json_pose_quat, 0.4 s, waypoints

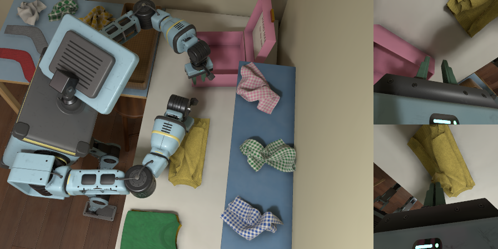R 489 68 937, -1 0 -100, 92 -40 0, 3. L 538 328 922, 2 0 -100, -87 -49 -2, 30. Base. Camera 623 -610 2399, -7 43 -90, 99 13 -1
{"right": {"position": [0.489, 0.068, 0.937], "rotation": [0.000, -0.836, -0.548, 0.004], "gripper": 0.003}, "left": {"position": [0.538, 0.328, 0.922], "rotation": [0.006, -0.863, 0.505, -0.006], "gripper": 0.030}, "base": [0.000, 0.000, 0.000]}

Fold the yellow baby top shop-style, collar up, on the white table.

{"right": {"position": [0.524, 0.090, 0.920], "rotation": [0.003, -0.880, -0.475, 0.004], "gripper": 0.002}, "left": {"position": [0.538, 0.328, 0.923], "rotation": [0.005, -0.863, 0.505, -0.004]}}
